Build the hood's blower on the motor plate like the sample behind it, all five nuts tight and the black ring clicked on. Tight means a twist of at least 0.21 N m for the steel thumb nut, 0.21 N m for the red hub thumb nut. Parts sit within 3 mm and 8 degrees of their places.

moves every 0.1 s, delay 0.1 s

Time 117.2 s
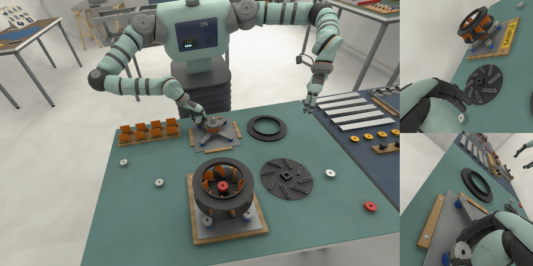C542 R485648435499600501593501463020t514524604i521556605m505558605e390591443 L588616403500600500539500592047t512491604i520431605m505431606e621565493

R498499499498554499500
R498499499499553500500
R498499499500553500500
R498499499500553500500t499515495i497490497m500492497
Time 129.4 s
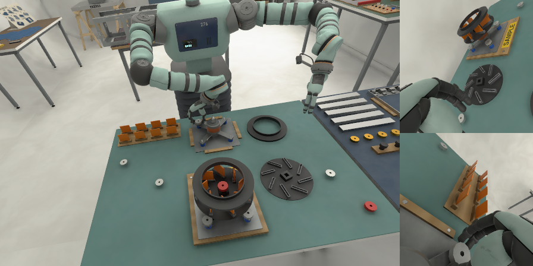C542 R485648434501600500401501515028t513518605i520559606m505559605e441580427 L588616403500600500539500592047t512491604i520431605m505431606e621565493

R499499501500507500500t500499500i500494500m500495500
R499499501500512500500t500501500i500497500m500499500
R499499501500518499500t500509498i499496498m500497498
R499498501500529499500t501516496i498493497m500494497
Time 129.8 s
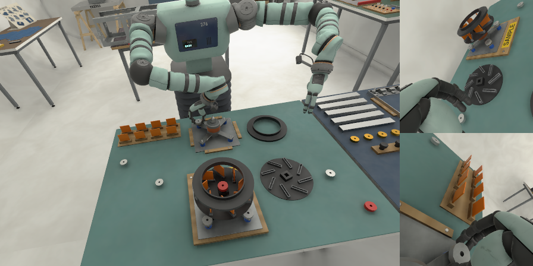C542 R485648434501600500403501526025t513518605i521554606m505556606e441579427 L588616403500600500539500592047t512491604i520431605m505431606e621565493

R500498501500539500500t502520494i498491496m500491496
R500498501500547500500t501513497i499494498m500494498
R499498502500552499500t501511498i499493498
R499498501500555499500
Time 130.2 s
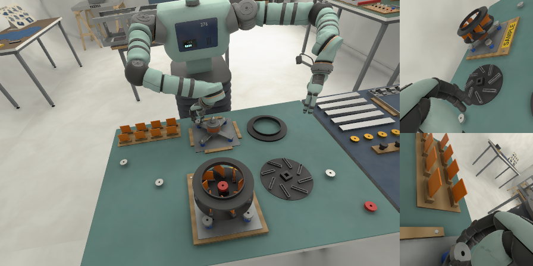C542 R485648434501600499432501573021t513522604i520554605m505556605e435579426 L588616403500600500539500592047t512491604i520431605m505431606e621565493

R499498501501555499500t501512497m500493497
R499499501501554499500t501513497i498492498m499492497
R500499500501554499500t502515496i498491498m499491497
R500498500500554499500t502517495i498490497m499490496
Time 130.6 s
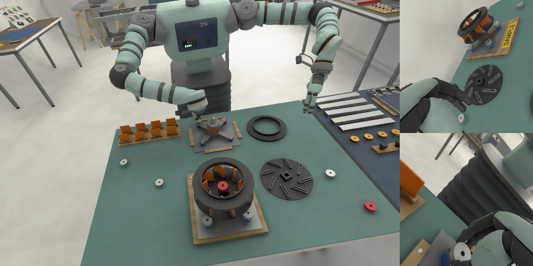C542 R485648434501600499508501600021t513521604i521554605m506556605e419582428 L588615403500600500539500592047t512491604i520431605m505431606e621565493

R499499500500554499500
R499499500500555499500
R499499499500553500500t500516495
R499499499500542499500
